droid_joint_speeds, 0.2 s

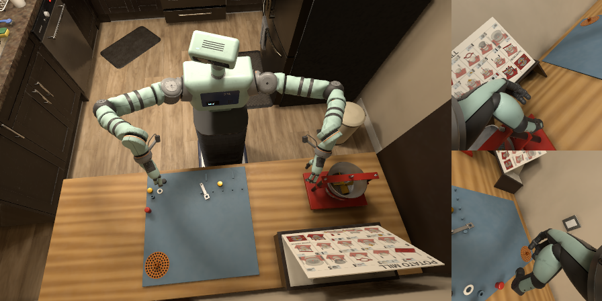R joints 87 87 -49 108 118 -92 45, 508 -294 287, 3 -14 -99, 91 42 -3, 28, tips 13 12 90, 13 67 92, 5 36 62. L joints 59 90 -34 103 114 -76 46, 528 345 216, -2 -16 -99, -99 16 0, 43, tips 13 -11 105, 18 -67 106, 3 -67 105. Torso joints 228. Base. Camera 847 -36 1207, -43 3 -90, 10 99 -1

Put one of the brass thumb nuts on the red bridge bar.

[0.00, 0.00, 0.00, 0.00, 0.00, 0.00, 0.00, 0.65, 0.000, 0.000, 0.000, 0.000, 0.000, 0.000, 0.000, 0.000, 0.000, 0.16, -0.28, -0.21, 0.61, -0.61, -0.03, 0.76, 0.46, 0.000, 0.000, 0.000, 0.000, 0.000, 0.000, 0.000, 0.000, 0.000, 0.000, 0.000, 0.000, 0.00]
